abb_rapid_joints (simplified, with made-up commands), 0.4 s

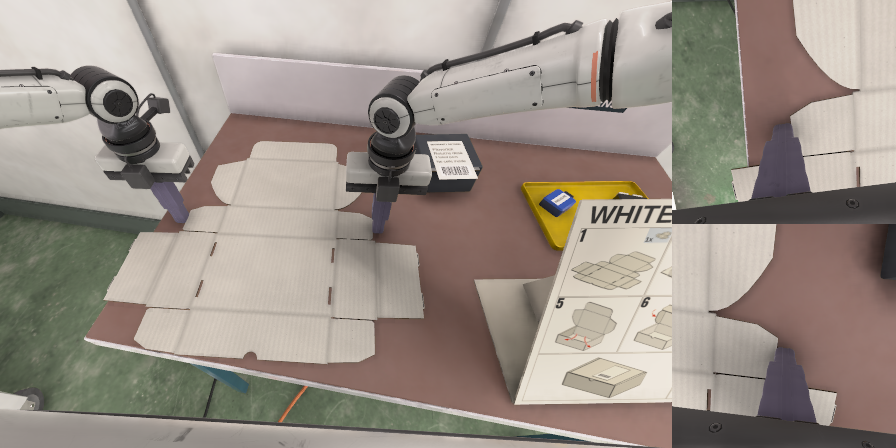R joints 103 9 -127 80 111 -60 61, 504 -61 13, 1 -1 -100, -2 -100 1, 0. L joints 100 49 -121 85 99 -68 33, 509 338 13, 0 1 -100, 1 -100 -1, 0. Torso joints 384. Head 3 53. Camera 144 4 495, 60 3 -80, 5 -100 0
T_ROB_R: MoveAbsJ [103.0,9.5,-126.7,79.5,110.6,-60.1,61.5], v10, fine, tool0;
T_ROB_R: g_MoveTo 0.0;
T_ROB_L: MoveAbsJ [99.5,49.4,-120.8,84.7,98.6,-67.9,32.6], v10, fine, tool0;
T_ROB_L: g_MoveTo 0.0;
Set_torso [384.3];
Set_head [2.9,53.3];

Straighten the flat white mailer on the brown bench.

T_ROB_R: MoveAbsJ [104.1,10.6,-126.7,84.2,110.1,-58.8,67.1], v50, fine, tool0;
T_ROB_R: g_MoveTo 0.9;
T_ROB_L: MoveAbsJ [98.8,50.5,-119.9,82.3,99.2,-68.1,24.6], v50, fine, tool0;
T_ROB_L: g_MoveTo 0.5;
Set_head [2.8,53.3];
